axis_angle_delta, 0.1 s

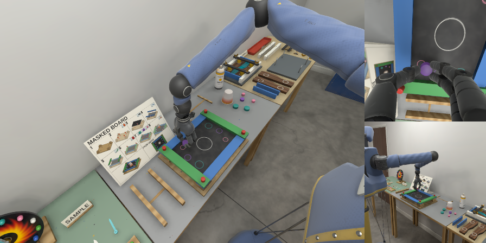R 703 -177 1014, 2 0 -100, -99 12 -2, 21, tips 0 -22 176, 15 20 178, -15 21 178. Base. Camera 375 257 1773, 41 -53 -74, -83 -55 -7

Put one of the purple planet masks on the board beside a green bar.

position: -2.7 3.0 -0.6; rotation: 0.33 0.94 0.05 0.5; gripper: 0.6; thumb: 0.0 1.0 -0.4; index: 0.0 -1.0 -0.3; middle: 0.0 -0.7 -0.2
base: 0.0 0.0 0.0
